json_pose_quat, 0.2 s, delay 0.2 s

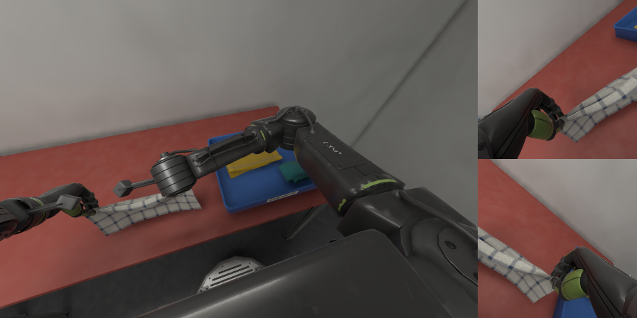R 389 63 160, 0 1 -100, 100 1 0, 0, tips 16 42 122, 21 56 124, 4 53 124, -13 52 121, -27 54 109. L 382 324 161, -1 0 -100, -100 -2 1, 0, tips 16 -41 123, 21 -55 125, 4 -56 125, -12 -51 122, -28 -52 109. Base. Camera 94 -19 609, 60 -19 -78, -30 -96 0
{"right": {"position": [0.389, 0.063, 0.160], "rotation": [0.003, -0.703, -0.711, -0.002], "gripper": 0.000, "thumb": [0.016, 0.042, 0.122], "index": [0.021, 0.056, 0.124], "middle": [0.004, 0.053, 0.124], "ring": [-0.013, 0.052, 0.121], "little": [-0.027, 0.054, 0.109]}, "left": {"position": [0.382, 0.324, 0.161], "rotation": [0.003, 0.715, -0.699, -0.007], "gripper": 0.000, "thumb": [0.016, -0.041, 0.123], "index": [0.021, -0.055, 0.125], "middle": [0.004, -0.056, 0.125], "ring": [-0.012, -0.051, 0.122], "little": [-0.028, -0.052, 0.109]}, "base": [0.000, 0.000, 0.000]}

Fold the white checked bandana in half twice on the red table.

{"right": {"position": [0.389, 0.063, 0.159], "rotation": [0.004, -0.703, -0.712, 0.000], "thumb": [0.017, 0.053, 0.117], "index": [0.020, 0.048, 0.121], "middle": [0.004, 0.052, 0.123]}, "left": {"position": [0.383, 0.323, 0.160], "rotation": [0.005, 0.714, -0.700, -0.007], "thumb": [0.018, -0.058, 0.116], "index": [0.020, -0.045, 0.121], "middle": [0.004, -0.050, 0.123], "little": [-0.028, -0.053, 0.109]}}
